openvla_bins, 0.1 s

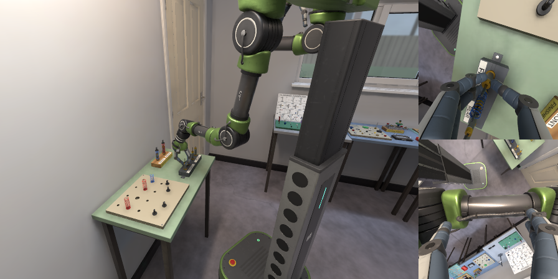R 402 -567 959, -2 90 43, -63 -34 70, 126, tips 0 -75 146, 12 74 147, -12 74 147. L -150 137 1172, 18 90 41, -98 13 14, 5, tips 0 12 145, 12 -10 146, -12 -10 146. Base. Camera 1537, 2 -90 -43

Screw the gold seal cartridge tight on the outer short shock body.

128 128 128 128 128 128 255 128 128 128 128 128 128 128 128 128 128 128 128 128 149 138 0 128 128 128 128 128 128 128 128 128 128 128 128
